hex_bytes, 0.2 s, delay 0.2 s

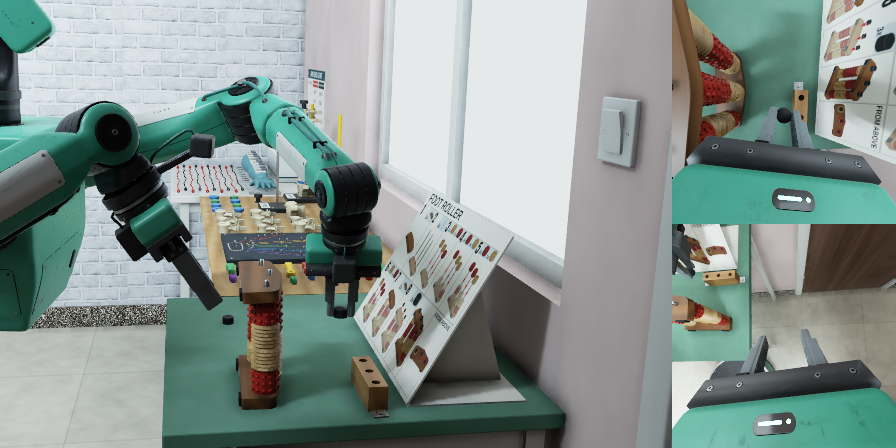R -142 271 913, 53 83 17, 30 0 -95, 49. L 19 384 1221, -1 94 35, 100 0 3, 21. Camera 523, 1 20 98, 100 -3 0

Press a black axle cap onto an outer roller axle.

8027FD8008008008008E67FC6616A86DF7EEADAFF0
